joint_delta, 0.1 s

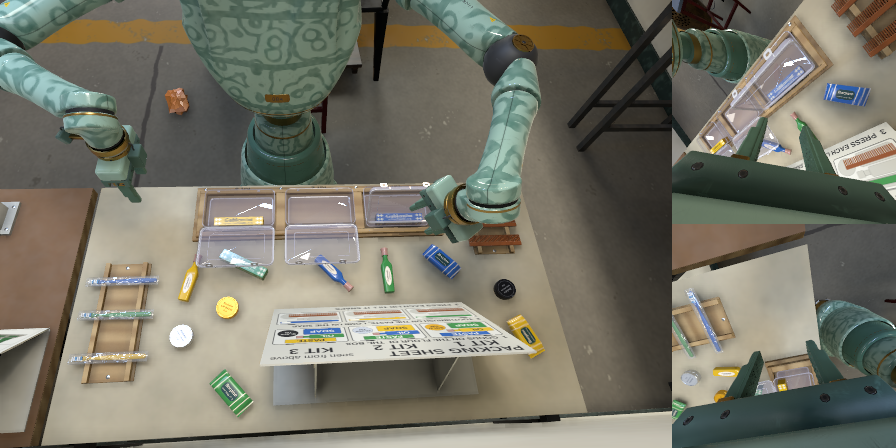R joints 63 63 -63 122 114 -116 4, 396 -290 132, 1 0 -100, -100 0 -1, 60. L joints 89 44 -84 68 148 -124 14, 514 296 172, -31 -23 -92, 75 53 -38, 46. Torso joints 352. Base. Camera 876 56 883, -44 8 -89, 6 100 6

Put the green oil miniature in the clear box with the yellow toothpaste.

R500500500500500501499500 L496445514476458446383500 B500500500
